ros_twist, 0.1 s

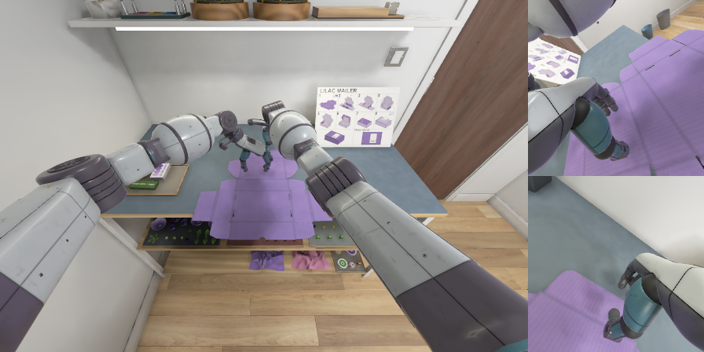R 1001 -19 845, -16 -1 -99, 99 1 -16, 29, tips 25 24 133, 25 93 135, 8 55 93. L 839 39 859, 1 0 -100, -9 100 0, 71, tips 21 -12 153, 30 -103 155, 6 -104 154. Base. Head 0 45. Camera 196 0 1447, 71 0 -71, 0 -100 0

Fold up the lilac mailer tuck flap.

right_twist: {linear: {x: 0.002, y: 0.015, z: -0.045}, angular: {x: 0.00, y: 0.00, z: 0.00}}
right_gripper: {position: 0.030}
right_thumb: {thumb_x: 0.000, thumb_y: 0.000, thumb_z: 0.000}
right_index: {index_x: 0.000, index_y: 0.000, index_z: 0.000}
right_middle: {middle_x: 0.000, middle_y: 0.000, middle_z: 0.000}
left_twist: {linear: {x: -0.004, y: 0.020, z: -0.039}, angular: {x: 0.00, y: 0.00, z: 0.00}}
left_gripper: {position: 0.071}
left_thumb: {thumb_x: 0.000, thumb_y: 0.000, thumb_z: 0.000}
left_index: {index_x: 0.000, index_y: 0.000, index_z: 0.000}
left_middle: {middle_x: 0.000, middle_y: 0.000, middle_z: 0.000}
cmd_vel: {linear: {x: 0.000, y: 0.000}, angular: {z: 0.00}}
head: {pan: 0.00, tilt: 0.00}
